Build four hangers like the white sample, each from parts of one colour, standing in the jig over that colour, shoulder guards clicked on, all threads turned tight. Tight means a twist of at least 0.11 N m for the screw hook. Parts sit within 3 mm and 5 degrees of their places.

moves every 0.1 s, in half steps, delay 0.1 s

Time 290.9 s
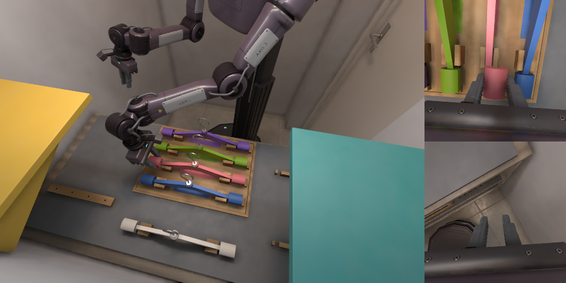C557 R403650426477596484420491560024e480615482 L447663335520598496478501403035e516599373

L493518518
L500508506
hold
hold
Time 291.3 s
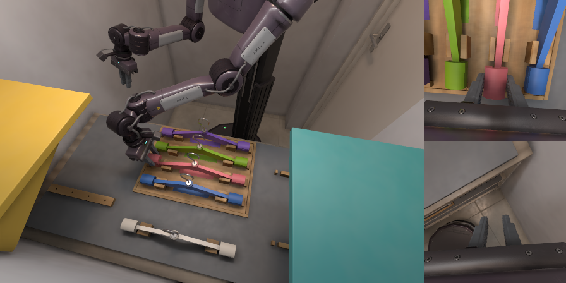C557 R403650425477596484420491560024e480615482 L445666339520598496478500402035e514598376

hold
hold
L504500498
L504502496498498500500
L504502496
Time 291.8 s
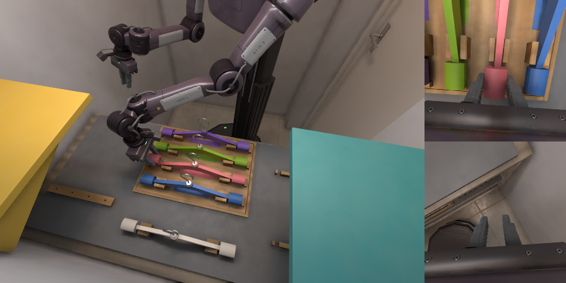C557 R403650425477596484420491560024e480615482 L446666338520598496478500402035e514598376

L504504500500500500500
L502508500
L502512500
L502514502
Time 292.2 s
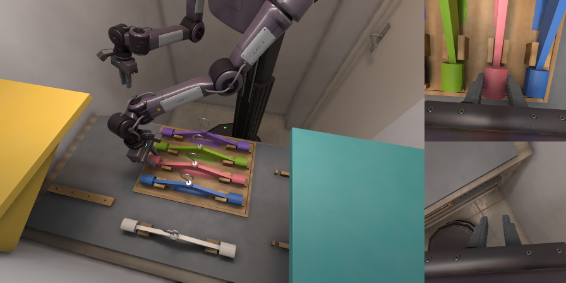C557 R403650425477596484420491560024e480615482 L446668338520598495478500402035e513598376

L504516502
L504512502
L502506500
L502502500
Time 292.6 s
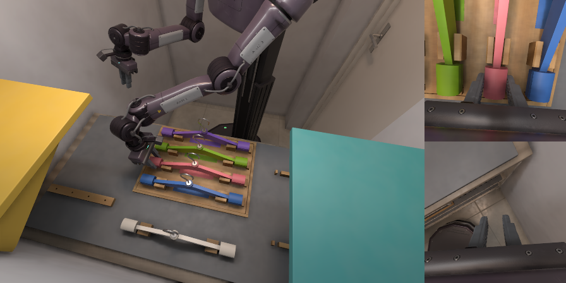C557 R403650425477596484420491560024e480615482 L446672338520598495478500402035e512597377

hold
hold
L506512500
L506522500
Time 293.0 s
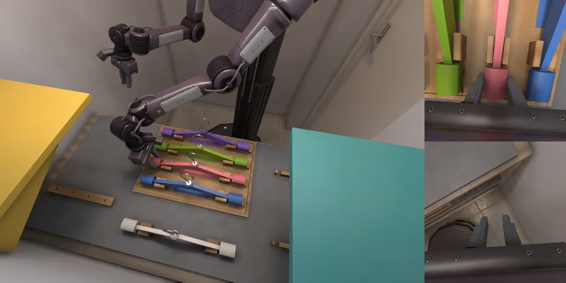C557 R403650426477596484420491560024e480615482 L446672338520598496479500402035e512597377

L508530500
L508536500
L508536500
L508534500
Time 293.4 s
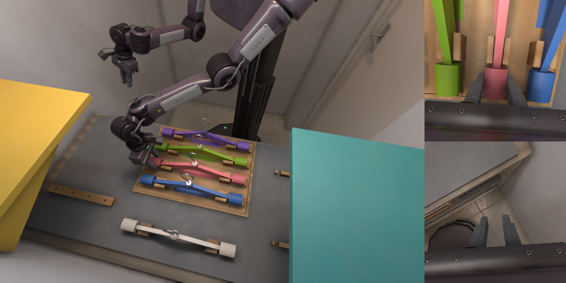C557 R404649426477596484420491560024e480615481 L446672338520598495479500402035e510595377

L506518500
L504502500
L504500500
hold
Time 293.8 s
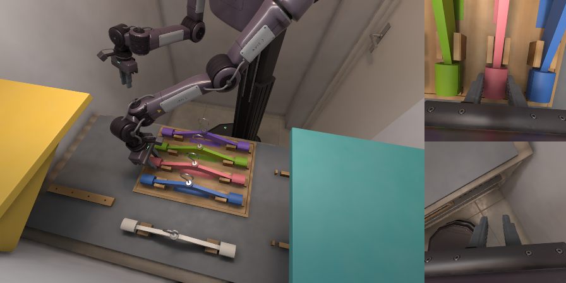C557 R403650425477596484420491560024e480615481 L445672338520598496479500402035e511596377

hold
hold
hold
L504500502500500500513
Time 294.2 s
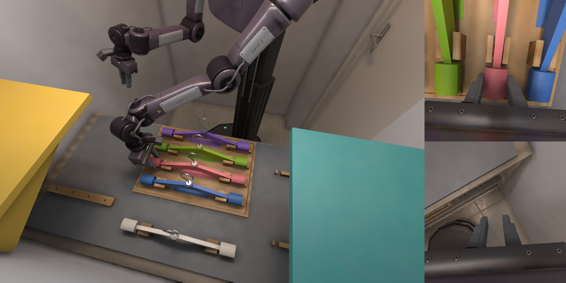C557 R403650426477596484421491560024e480615482 L445672338520598496479500402035e512597377

hold
hold
hold
hold
L504496500
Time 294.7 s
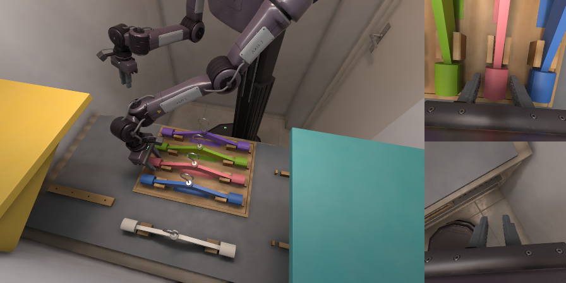C557 R403650425477596484420491560024e480615482 L445672338520598496479500402048e512597377

L504490500
L502480502
L502466502500500500532
L502452500
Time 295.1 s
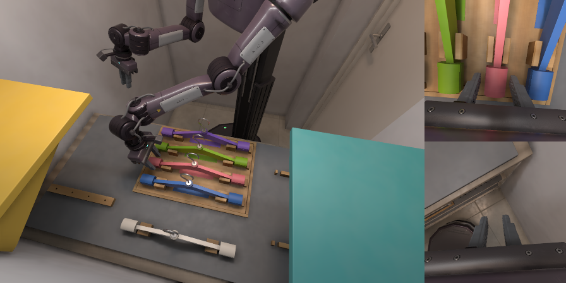C557 R403650425477596484420491560024e480615482 L445668338520598496479500402048e513598377

L504452500
L506462500
L506474502
hold
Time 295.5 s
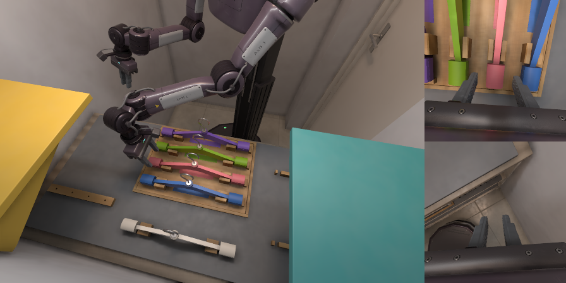C557 R403650425477596484420491560024e480615482 L446660338520598495479500402072e515598374

hold
hold
hold
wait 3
Le502502500
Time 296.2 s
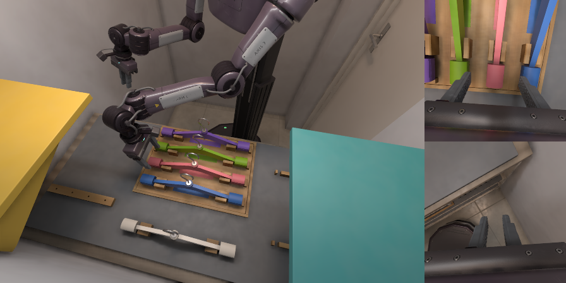C557 R403650425477596484420491560024e480615482 L446660338520598496479500402080e515598374

hold
L504498500e506504500
L502496500e506504500
L494492506498500502500e498498502
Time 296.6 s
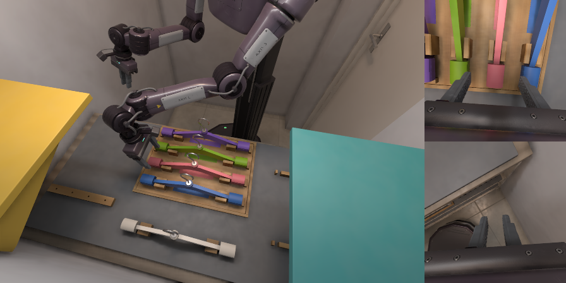C557 R403650425477596484420491560024e480615482 L446660338520598496479500402080e518600374

L481486513498500506500e490494504
L461478522493502516500e497502512
L445470528485502531500
L431462533480502545500
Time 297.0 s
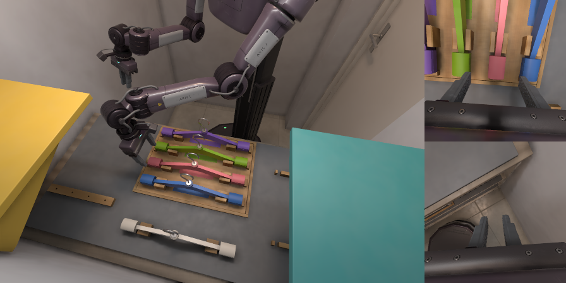C557 R403650425477596484420491560024e480615482 L441657340514599493478496402080e518601375

L424454537476504553500
L426450537474504555500
L433452533476504551500
L443458529482504543500
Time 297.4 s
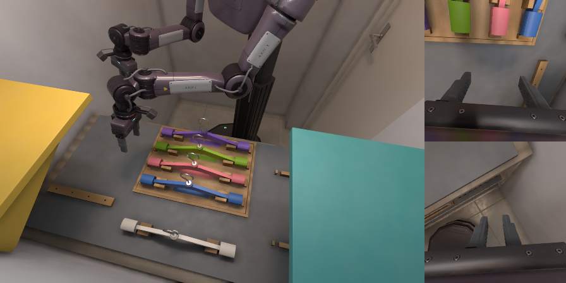C557 R403650426477596484420491560024e480615482 L424647348476594476482471406080e523606381

L453464526487502533500
L467472521493502518500
L481482515496502508500
L492490506
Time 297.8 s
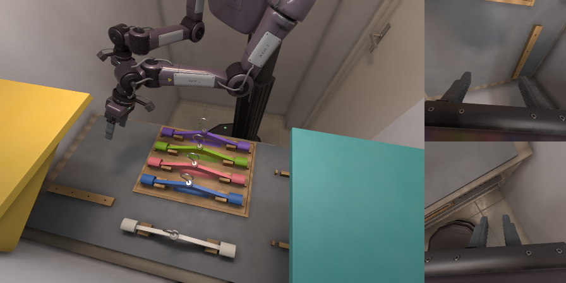C557 R403650426477596484420491560024e480615482 L412639354453582467489458410080e525607385

L500496502
hold
hold
hold
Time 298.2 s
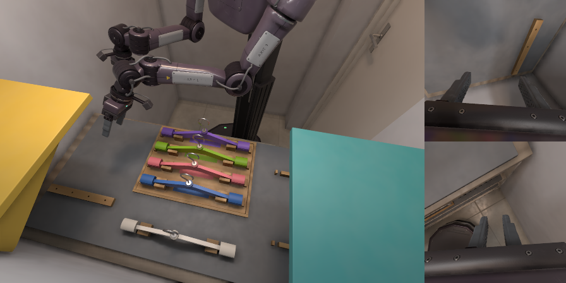C557 R403650425477596484420491560024e480615482 L412638355453582467489457410080e524607385

hold
hold
hold
hold
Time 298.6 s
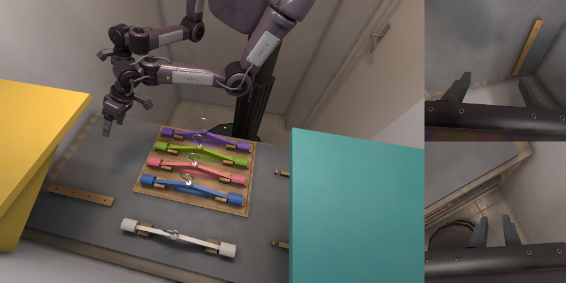C557 R403650426477596484420491560024e480615482 L412638355453582467489457410080e524607385

hold
hold
hold
hold
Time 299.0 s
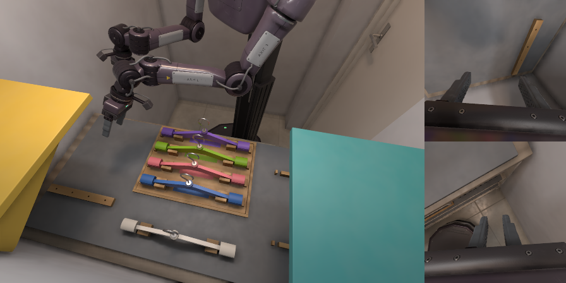C557 R403650426477596484420491560024e480615482 L412638355453582467489457410080e524607385

done
